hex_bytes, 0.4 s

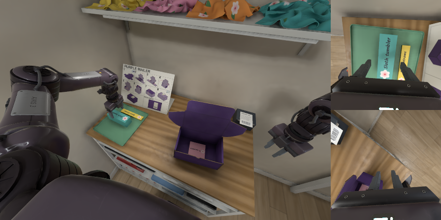R 457 506 226, 0 100 0, 31 0 -95, 30. L -325 619 547, -12 99 5, 46 1 89, 84. Base. Camera 725, 0 74 67, 100 0 0

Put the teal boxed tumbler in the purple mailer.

800800800800800800BA18458048068008008003C1800800800
